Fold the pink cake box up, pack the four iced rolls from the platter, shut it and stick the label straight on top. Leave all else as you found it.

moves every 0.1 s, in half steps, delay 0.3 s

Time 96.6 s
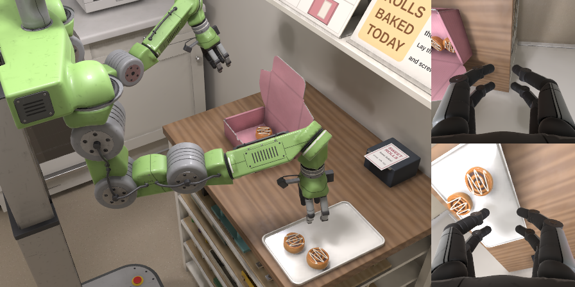C541 R557760469510600502494499600047t518469647i518532646m482531646r482469646e475709464 L496739633540592497458521588030t519523646i518477647m482477646r482523647e420711585

R496504452
hold
R498498502
hold
hold
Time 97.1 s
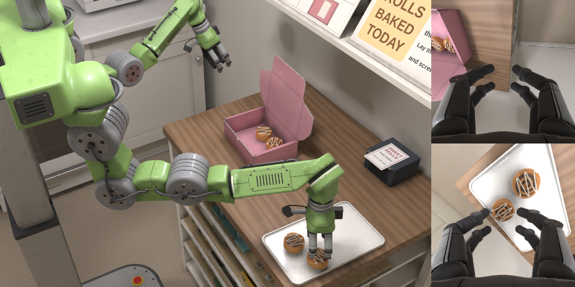C541 R557762449506600500508500600047t518469647i518532646m482531646r482469646e476709457 L496739633540592497458521588030t519523646i518477647m482477646r482523647e420711585

R498516500t500494500i500505500m500506500r500494500
R500532500t500492500i500507500m500508500r500492500
R500540500
R502538502
R500538502500500498500
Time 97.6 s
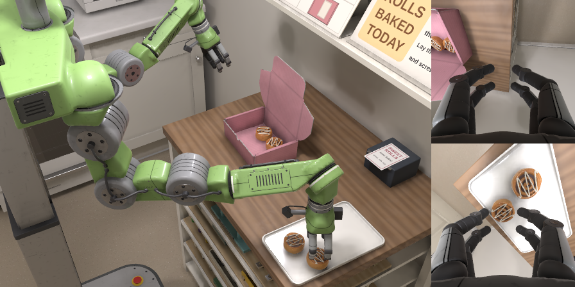C541 R557765449506600499508500600055t518464647i518535646m482535646r482465646e477711457 L496739633540592497458521588030t519523646i518477647m482477646r482523647e420711585

R500536500
R498524500
hold
R498498500
hold
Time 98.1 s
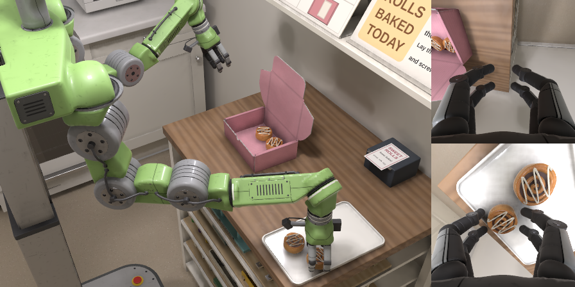C541 R558775449507600499508500600061t518461647i518538646m482539646r482461646e477715457 L496739633540592497458521588030t519523646i518477647m482477646r482523647e420711585

Rt500503500i500497500m500497500r500503500
Rt500509500i500492500m500492500r500508500
Rt500512500i500488500m500488500r500512500
Rt500512500i500488500m500488500r500512500
Rt500502500i500498500m500498500r500502500
Rt500502500i500498500m500498500r500502500
Rt500502500i500498500m500498500r500502500
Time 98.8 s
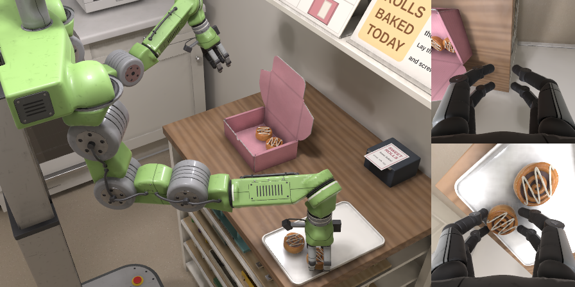C541 R558775449507600499508500600043t518471647i518530646m482530647r482469646e476715457 L496739633540592497458521588030t519523646i518477647m482477646r482523647e420711585

hold
R498496500
R496484504i500497500m500497500r500502500
R494470508t500502499
R493462510r500502499
R489458515t500502499
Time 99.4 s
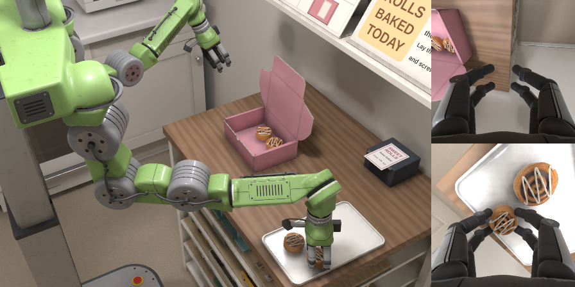C541 R558774450507600499508500600036t518475647i518527647m482527647r482473647e476715457 L496739633539592497458521588030t519523646i518477647m482477646r482523647e420711585

R487452521r500502500
R487452523
R491468516
R494488506
hold
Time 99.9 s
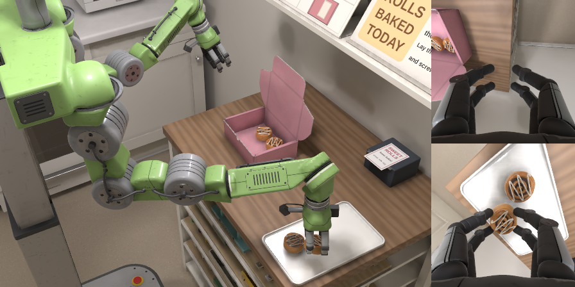C541 R556762454507600499508500600034t518476646i518526647m482526647r482474647e474710459 L496739633540592497458521588030t519523646i518477647m482477646r482523647e420711585

hold
hold
hold
R489490551500488500500
R479484603500476500500
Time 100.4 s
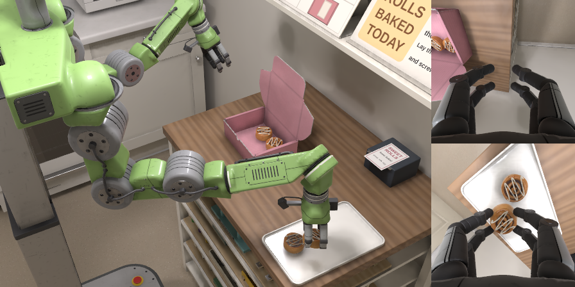C541 R555761455507600499508500600034t518476646i518526647m482525647r482474647e474709459 L496739633539592497458521588030t519523646i518477647m482477646r482523647e420711585

R474480625500470500500e484500545
R472482626500470500500
R474482623500470500500
R476480623500472500500
R476482621502472502500
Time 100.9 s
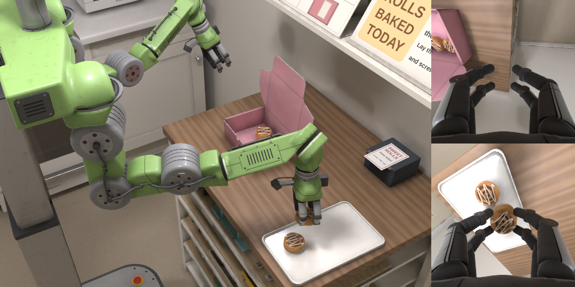C541 R551758479507600500488501599034t518476646i518525647m482525647r482474647e471709468 L496739633539592497458521588030t519523646i518477647m482477646r482523647e420711585

R474482621502472502500
R470486620502476500500
R464488620502480500500
R456492616502486500500
R452494615502490500500
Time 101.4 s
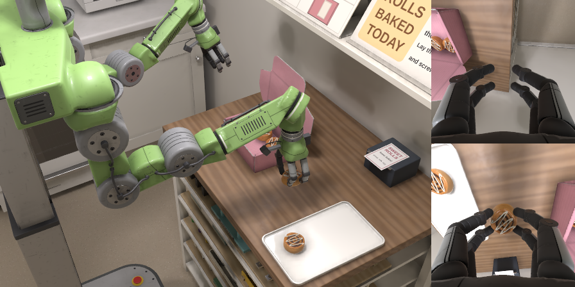C541 R545754512507600502464501593034t518476646i518525647m482525647r482474647e470706480 L496739633539592497458521588030t519523646i518477647m482477646r482523647e420711585

R448498613
R446498613
R444500611
R446502611
R449506603
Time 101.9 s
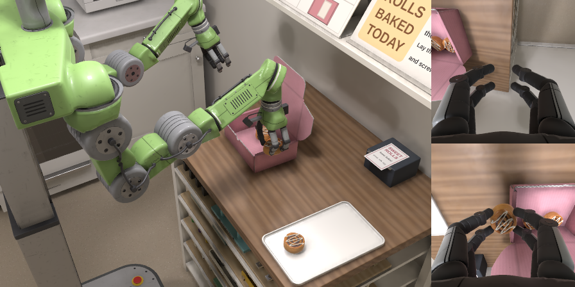C541 R532753543506600502457501590033t518476646i518525647m482525647r482474647e468702493 L496739633540592497458521588030t519523646i518477647m482477646r482523647e420711585

R453514593
R460524574
R469536556
R482548531
R493556510
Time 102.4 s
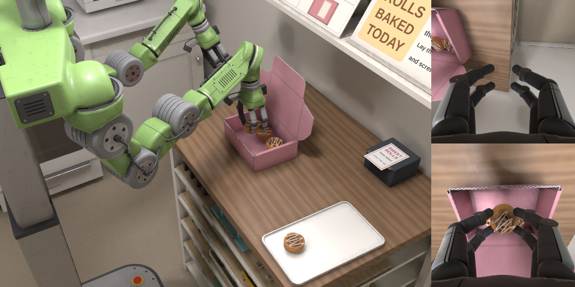C541 R519756569506600502457501590033t518476646i518525647m482525647r482474647e466700508 L496739633540592497458521588030t519523646i518477647m482477646r482523647e420711585

R498556498
R500552496
R500544496
R500534496
R498518498
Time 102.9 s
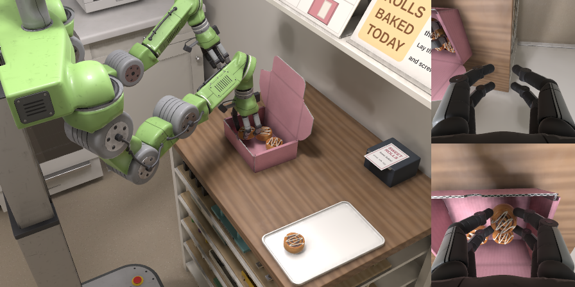C541 R517770574506600503457500590033t518476646i518525647m482525647r482474647e466706511 L496739633540592497458521588030t519523646i518477647m482477646r482523647e420711585

hold
hold
R500498496
hold
hold
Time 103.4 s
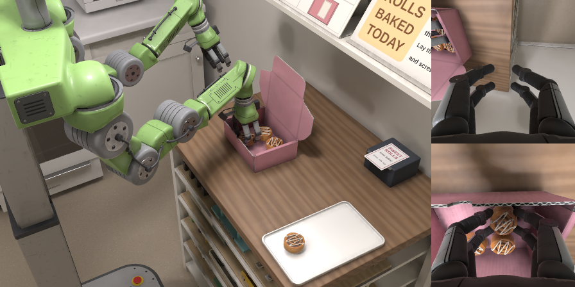C541 R517775574506600503457500590033t518476646i518525647m482525647r482474647e466708511 L496739633540592497458521588030t519523646i518477647m482477646r482523647e420711585

R500498496
R500498494
R500500494
hold
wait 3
Rt500497501i500502500m500502500r500498500e502506502
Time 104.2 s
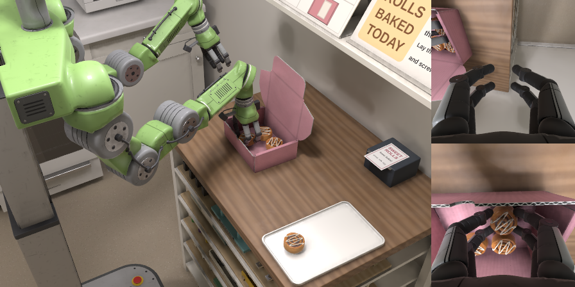C541 R517775574506600503457500590033t518476646i518525647m482525647r482474647e466708510 L496739633540592497458521588030t519523646i518477647m482477646r482523647e420711585

Rt500494501i500505500m500505500r500495500
Rt500493500i500506500m500506500r500494500
R500496498i500505500m500505500r500496500
R498490496i500502500m500502500
R498458496
R500430496
R505420488
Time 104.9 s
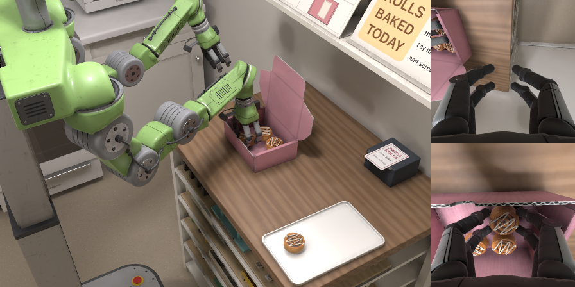C541 R517775574506600503457500590046t518469647i518531647m482531647r482469647e466709510 L496739633540592497458521588030t519523646i518477647m482477646r482523647e420711585

R511430471
R518442455
R525454441
R538474418
R549490395
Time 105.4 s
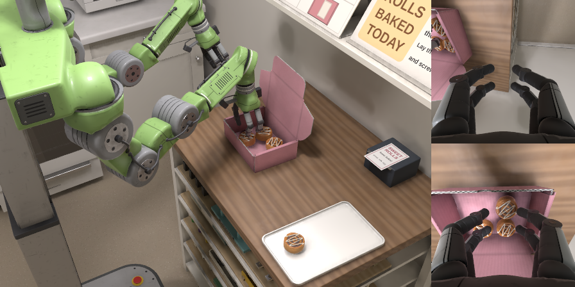C541 R519758570507600503457500590047t518469646i518531647m482531647r482469647e466701507 L496739633540592497458521588030t519523646i518477647m482477646r482523647e420711585

R554498383
R554498383
R554500383
R552500383
R542504382
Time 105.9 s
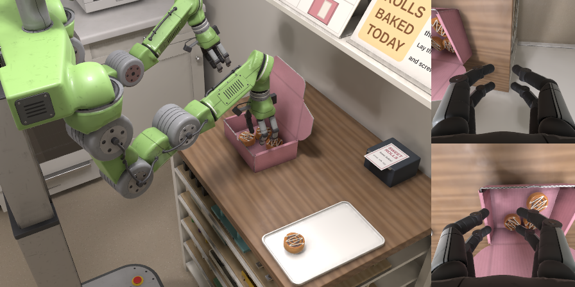C541 R531754545506600504457500590047t518469646i518531647m482531647r482469647e468703493 L496739633540592497458521588030t519523646i518477647m482477646r482523647e420711585

R532506380
R520510379
R512512377
R506514374
R502516374
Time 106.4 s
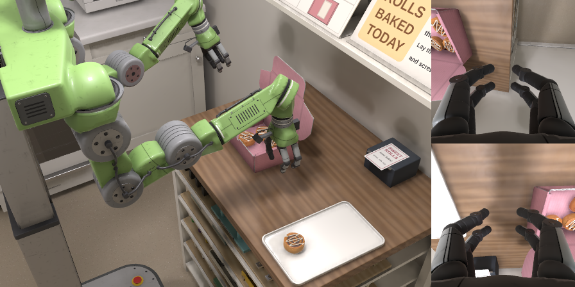C541 R542755514506600504457499590047t518469646i518531647m482531647r482469647e468706479 L496739633540592497458521588030t519523646i518477647m482477646r482523647e420711585

R498516374
R498518376
R498516376
R496516384
R498510426
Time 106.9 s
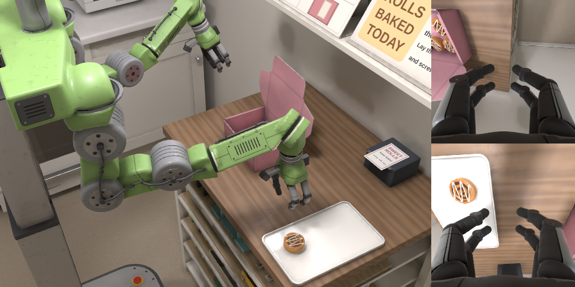C541 R543759481506600504457499590047t518469646i518531647m482531647r482469647e464711466 L496739633540592497458521588030t519523646i518477647m482477646r482523647e420711585

R499504472
hold
hold
hold
hold
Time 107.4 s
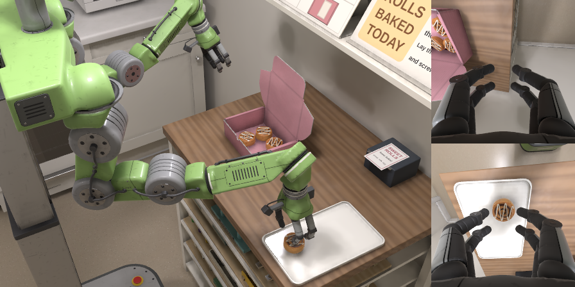C541 R543762461506600504457499590047t518468646i518531647m482531647r482469647e463713461 L496739633540592497458521588030t519523646i518477647m482477646r482523647e420711585

R496498500
R496498502
hold
hold
hold
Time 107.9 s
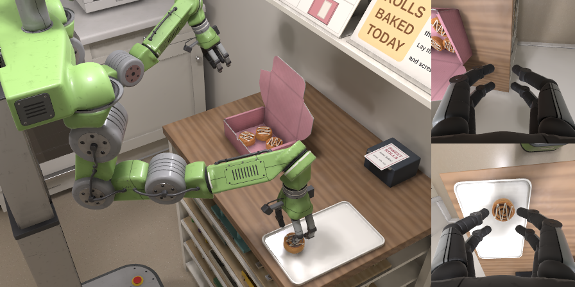C541 R543762462506600503457500590047t518468646i518531647m482531647r482469647e463713461 L496739633540592497458521588030t519523646i518477647m482477646r482523647e420711585

R500516500t500495500i500506500m500506500r500494500
R500532500t500493500i500507500m500507500r500492500
R500540500
R500540500
R500540500i500502500
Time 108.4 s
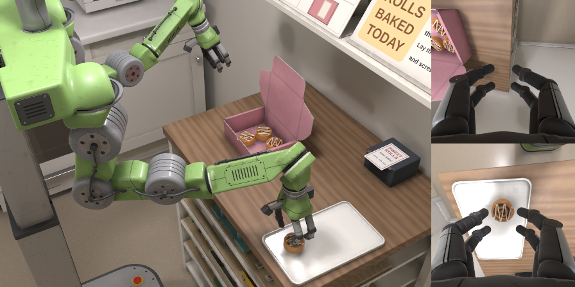C541 R543765462506600503457500590055t518465646i518535647m482535647r482465647e463714461 L496739633540592497458521588030t519523646i518477647m482477646r482523647e420711585

R500538500t500499500m500501500
R500522500
hold
hold
hold
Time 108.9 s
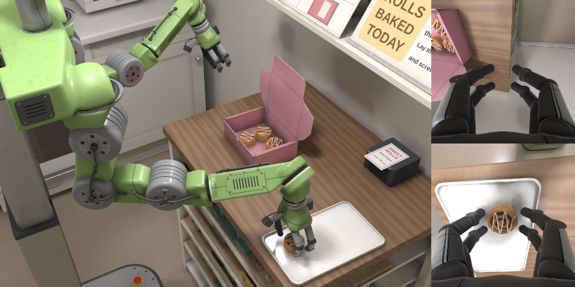C541 R544775462506600503457500590061t518461646i518539647m482538647r482461647e463719461 L496739633540592497458521588030t519523646i518477647m482477646r482523647e420711585

Rt500506500i500494500m500494500r500506500
Rt500511500i500489500m500489500r500511500
Rt500512500i500488500m500488500r500512500
Rt500501500i500498500m500498500r500502500
Rt500501499i500497499m500497499r500502499
Rt500502499i500497499m500497499r500502499
Rt500503500
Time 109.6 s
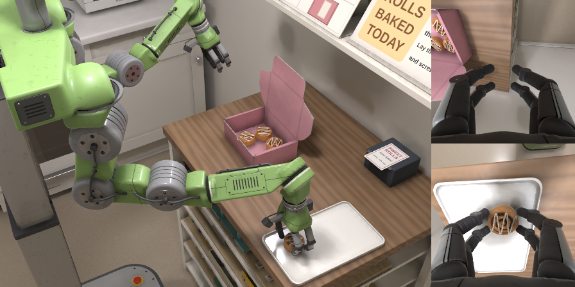C541 R544775462506600503457500590042t518472647i518529647m482529647r482471647e463719461 L496739633540592497458521588030t519523646i518477647m482477646r482523647e420711585

hold
R496492500r500502500
R494478504t500501500e502500502
R493464510
R493458512
R491454516
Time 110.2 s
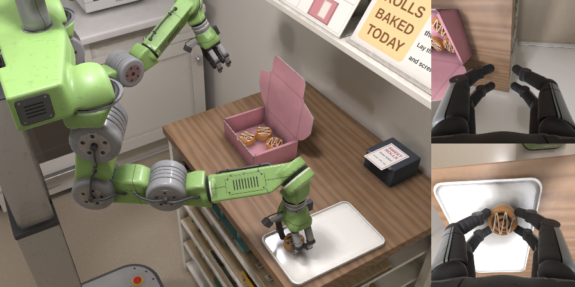C541 R544774463506600503457500590039t518472646i518527646m482527646r482472646e462719462 L496739633540592497458521588030t519523646i518477647m482477646r482523647e420711585

R487452523
R487460521
R493480510
R496494502t500501500
hold
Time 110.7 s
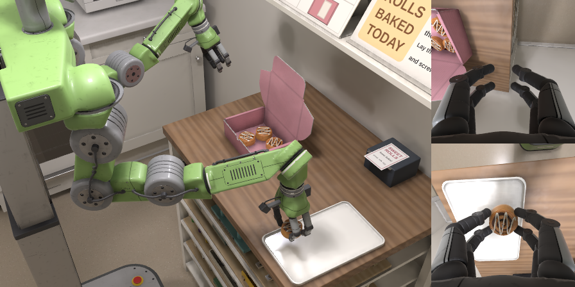C541 R541762467507600503457500590039t518472646i518527646m482527646r482473646e461714463 L496739633540592497458521588030t519523646i518477647m482477646r482523647e420711585

hold
R500490548
R503480600
R504476624t500501500
R504478622
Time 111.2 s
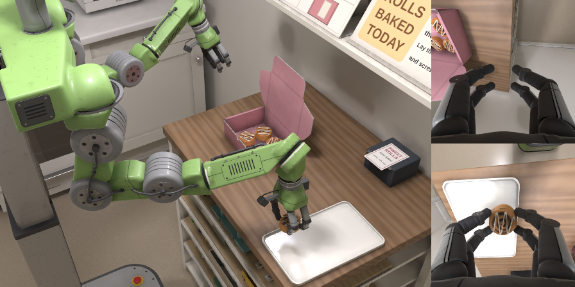C541 R541761469506600503457500590039t518472647i518527646m482527646r482473646e461713464 L496739633539592497458521588030t519523646i518477647m482477646r482523647e420711585

R502478622
R500478620r500501500
R494480618
R484484615
R474490613
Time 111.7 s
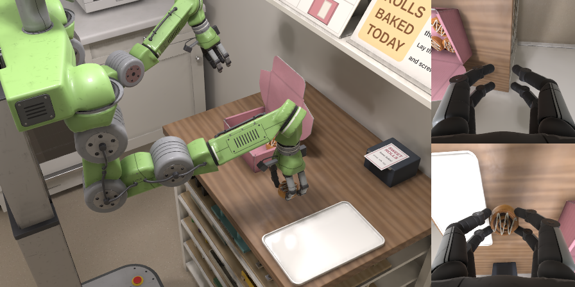C541 R543756501506600502457501590038t518473647i518527646m482527646r482473646e467707476 L496739633539592497458521588030t519523646i518477647m482477646r482523647e420711585

R466492612r500501500
R456496612
R449500607
R449510597m500498500
R456518584
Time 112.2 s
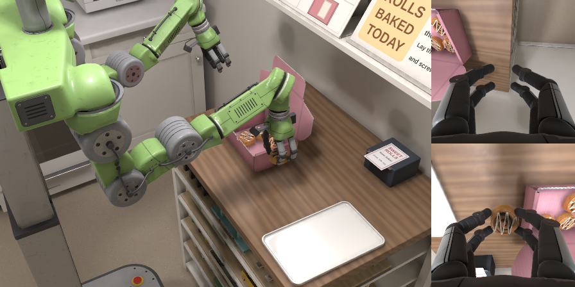C541 R537753532506600502457501590038t518473647i518527646m482527646r482473646e469703490 L496739633540592497458521588030t519523646i518477647m482477646r482523647e420711585

R463528570t500501500
R473536553i500498500r500501500
R483548529
R494554508
R498556496t500501500r500502500
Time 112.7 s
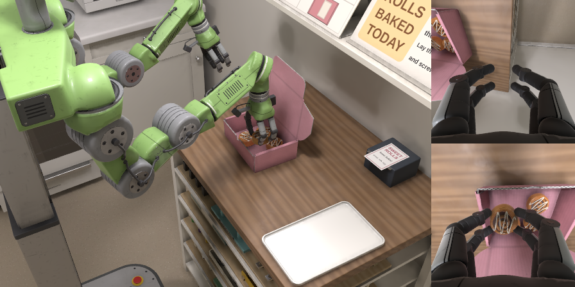C541 R526758556506600502457501590038t518473647i518527646m482526646r482473646e467703500 L496739633540592497458521588030t519523646i518477647m482477646r482523647e420711585

R500550496
R498542496
R498532496t500502500m500498500
R498518498i500498500
hold
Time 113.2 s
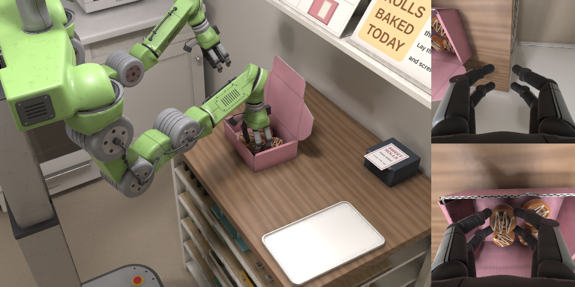C541 R524772558506600503457500590037t518473647i518526646m482526646r482474647e467710501 L496739633540592497458521588030t519523646i518477647m482477646r482523647e420711585

Rm500498500r500502500
Ri500498500
hold
Rt500502500
R500500496i500498500m500498500
R500500494r500502500
Rt500502499m500497499
R500498496i500498499
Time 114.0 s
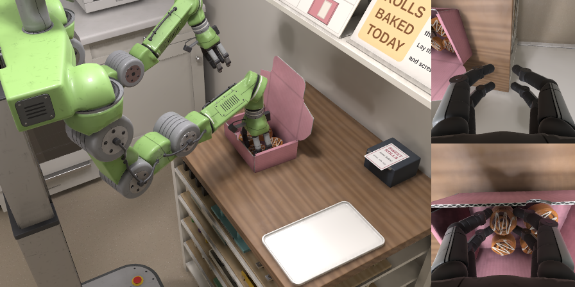C541 R524775559506600503457500590034t518475647i518525647m482525647r482475647e467711501 L496739633540592497458521588030t519523646i518477647m482477646r482523647e420711585

Re506540506
Ri500498500
Rt500501500i500498500r500502499
Rt500499500i500500501m500501500r500500499
R498500498t500495500i500504500m500505500r500496500
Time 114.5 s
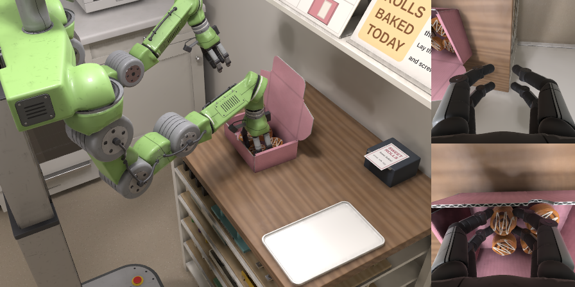C541 R525775558506600503457500590032t518476646i518524646m482523646r482476647e467711501 L496739633540592497458521588030t519523646i518477647m482477646r482523647e420711585

Rt500493500i500507500m500507500r500493500e504512504 Le502498502
R500498498t500494500m500507500r500493500
R500496496i500504500r500496500
R500488498m500502500
R498460498
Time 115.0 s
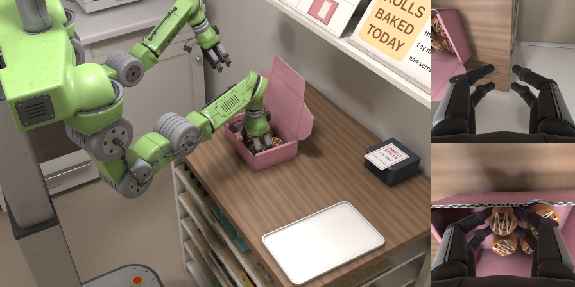C541 R525775558506600503457500590042t518471646i518529647m482528646r482471646e467713501 L496739633540592497458521588030t519523646i518477647m482477646r482523647e420711585

R498424498
R498402498
R498404496
R498436496
hold
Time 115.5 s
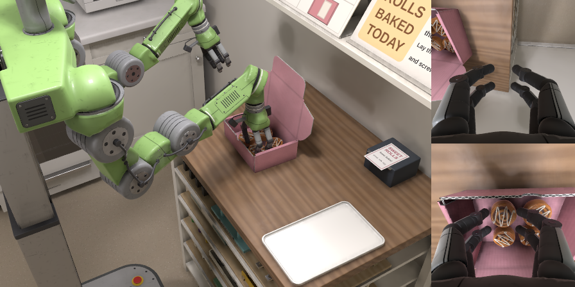C541 R525765558507600503457500590046t518469646i518531647m482531646r482469646e467706501 L496739633540592497458521588030t519523646i518477647m482477646r482523647e420711585

hold
R500500498
R502494496t500502500i500497500m500498500r500502500 L502498496502502500500t500498500i500502500m500501500r500498500
R519468477504500492500t500508500i500495500m500493500r500507500 L515490487510520499500t500497499i500505498m500504499r500495498
R540436454507500484500t500510500i500495500m500490500r500510500 L533480476518542499500t500499500i500502500m500501500r500498500
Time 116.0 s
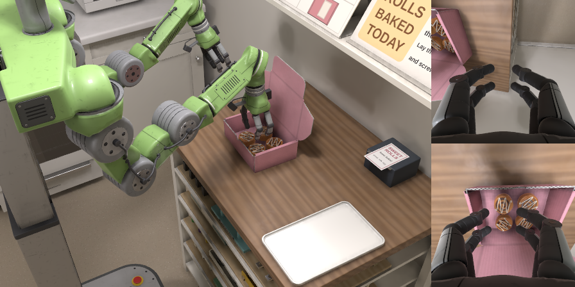C541 R525754558506600503457500590047t518469646i518531647m482531646r482469646e467702501 L496739633540592497458521588030t519523646i518477647m482477646r482523647e420711585

R553418441511500479500t500505500i500495500m500496500r500505500 L545476470524554497500t500497499i500505499m500504499r500495499
R555418441511498479500t500504500i500495500m500496500r500505500 L547476470526556497500t500493498i500510497m500509497r500490497
R550430451507490482500t500501500i500498500r500502500 L547476472526556497500t500500501i500499501m500499501r500501501
R544444464503480482500t500507498i500490497m500490497r500510497 L547476474524554497500r500504501
R541458474499470484500t500501500i500499500m500499500r500501500 L545478474524554497500m500495502
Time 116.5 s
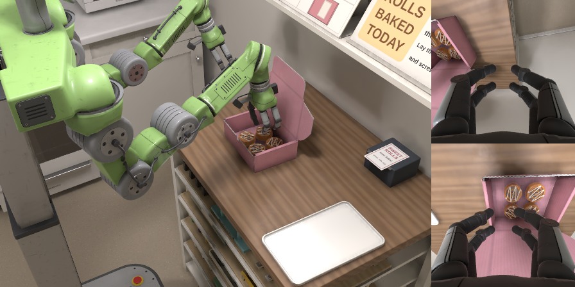C541 R534741550518598509457500590032t518477646i518525647m482524646r482477646e467700494 L503736629540592497487508599022t519520646i518481646m482480646r482519646e426710585

R537468482497464484500t500506499i500491498m500493498r500508498 L545478474524556497500t500502500
R534478490495456486500t500497501i500502501m500503502r500496502 L545476474526556497500
R530486496495450486500r500497501 L545476472526554497500r500501500
R528490501493446486500 L545476472524554497500
R526492501491446486500 L545476472524554497500
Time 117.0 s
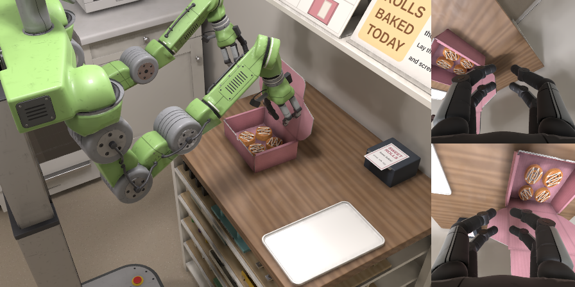C541 R546728542529594516436506577019t518483646i518518645m482518645r482484645e470700491 L516730622541591497537486592025t519521647i518480647m482479646r482520646e435707584

R528490501491446486500 L545476474526556497500
R528490501493446486500 L543478474524554497500
R528492501493446486500 L527484483516534497500
R528492501493446486500 L508492492506512498500
R528490501493446486500
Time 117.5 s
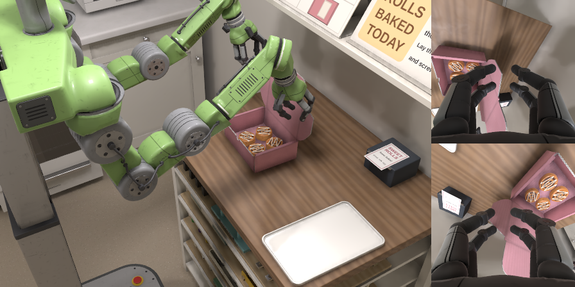C541 R554726543530592524409519537026t518479646i518521646m482521647r482479646e476701491 L529724616541591497576467557025t519521646i518480647m482479646r482521646e444702583

R526488503493446486500
R526490503491446486500
R526492501491450486500
R518494499496466492500
hold
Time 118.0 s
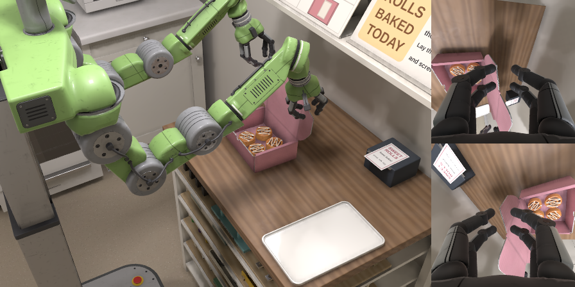C541 R562724544526591532406531488026t518479646i518521646m482521647r482479646e484699491 L531723614542591497581464547025t519521646i518480647m482479646r482521646e445702583

hold
hold
hold
hold
hold
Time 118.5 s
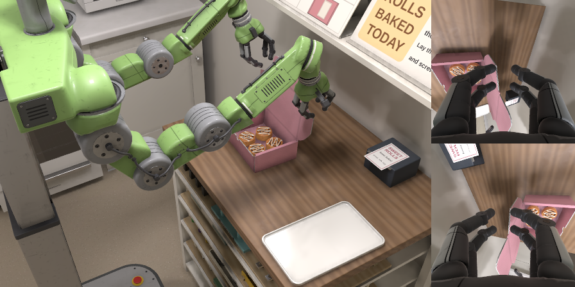C541 R565723544523591535412535468026t518479646i518521646m482521647r482479646e487698491 L531723614542591497580464547025t519521646i518480647m482479646r482521646e445702583

R498500500
R496498500
hold
hold
hold
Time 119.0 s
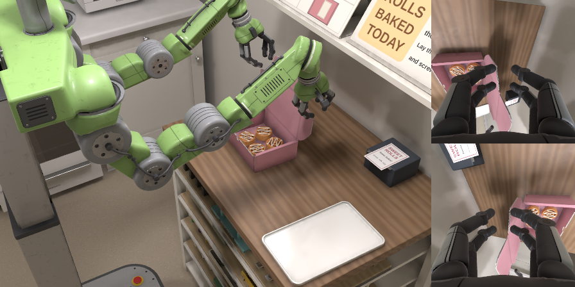C541 R565723544523591535412535468026t518479646i518521646m482521647r482479646e487698491 L531723614542591497580464547025t519521646i518480647m482479646r482521646e445702583

R494516504t500501500i500499500m500498499r500501500 L500516492i500502499m500501500r500499500
R488532509t500505499i500493498m500492498r500507498 L501532484t500495499i500508498m500507498r500493498
R485542511500502498500t500502500i500499500m500498500r500501500 L501542482500498500500t500498500i500501500m500502500r500498500
R487540511t500504499i500495499m500495499r500505499 L501540482t500497499i500505499m500505499r500495499
R487540511t500499501i500502501m500503501r500498501 L501540480498498500500t500501501i500497501m500498501r500502501
R487536511 L501536482498498500500
